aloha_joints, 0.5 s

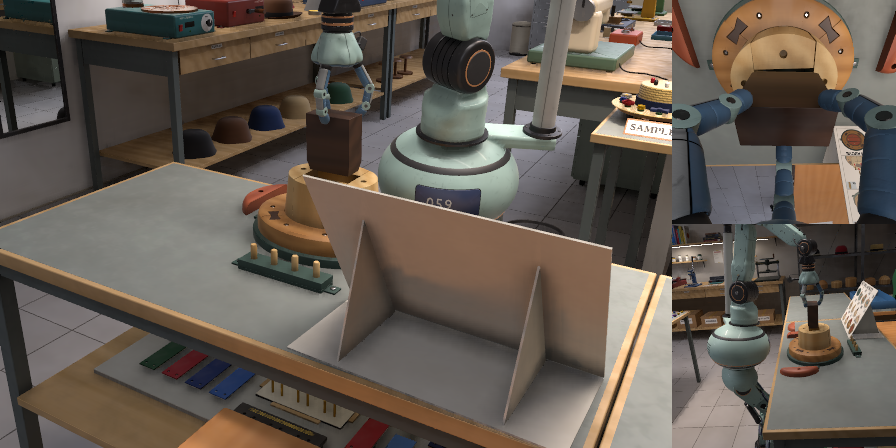R joints 44 -2 124 7 54 -85, 248 -231 260, 0 1 -100, 79 61 1, 67, tips 0 -41 146, 36 23 146, -35 20 149. Torso joints 290. Base. Camera 1563 -50 591, -91 -12 -39, -14 99 2
[0.767, -0.037, 2.165, 0.116, 0.937, -1.486, 0.47, 0.000, -0.041, 0.146, 0.036, 0.023, 0.146, -0.035, 0.020, 0.149, 0.290, 0.000, 0.000, 0.000]

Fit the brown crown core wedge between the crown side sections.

[0.760, -0.049, 2.180, 0.109, 0.910, -1.490, 0.36, 0.000, -0.036, 0.145, 0.029, 0.023, 0.145, -0.021, 0.012, 0.145, 0.290, 0.000, 0.000, 0.000]
